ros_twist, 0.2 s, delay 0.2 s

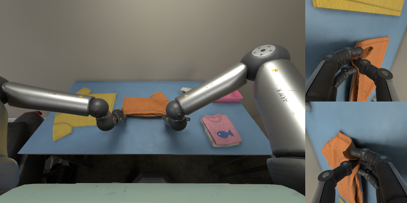R 505 -106 38, 64 0 -77, -77 0 -64, 2, tips 0 -6 142, 23 -2 142, 0 14 147, -23 5 144. L 505 201 37, 65 1 -76, 76 0 65, 0, tips 0 3 142, 23 3 141, 0 -15 148, -23 -2 144. Base. Head 0 49. Camera 133 1 602, 66 0 -75, 0 -100 0

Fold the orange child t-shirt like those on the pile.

right_twist: {linear: {x: -0.023, y: 0.002, z: -0.014}, angular: {x: 0.00, y: 0.00, z: 0.00}}
right_gripper: {position: 0.000}
right_thumb: {thumb_x: 0.000, thumb_y: 0.000, thumb_z: 0.000}
right_index: {index_x: 0.000, index_y: 0.000, index_z: 0.000}
right_middle: {middle_x: 0.000, middle_y: 0.000, middle_z: 0.000}
right_ring: {ring_x: 0.000, ring_y: 0.000, ring_z: 0.000}
left_twist: {linear: {x: -0.027, y: 0.000, z: -0.011}, angular: {x: 0.00, y: 0.00, z: 0.00}}
left_gripper: {position: 0.000}
left_thumb: {thumb_x: 0.000, thumb_y: 0.000, thumb_z: 0.000}
left_index: {index_x: 0.000, index_y: 0.000, index_z: 0.000}
left_middle: {middle_x: 0.000, middle_y: 0.000, middle_z: 0.000}
left_ring: {ring_x: 0.000, ring_y: 0.000, ring_z: 0.000}
cmd_vel: {linear: {x: 0.000, y: 0.000}, angular: {z: 0.00}}
head: {pan: 0.00, tilt: 0.00}
